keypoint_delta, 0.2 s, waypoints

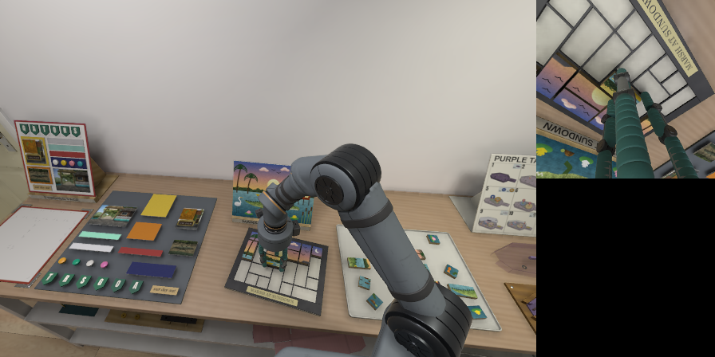R 21 741 404, 1 100 0, -27 0 -96, 51. Base. Camera 775, 0 67 74, 100 0 0

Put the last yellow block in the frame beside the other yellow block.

R500500501502500503497500494 B500500500
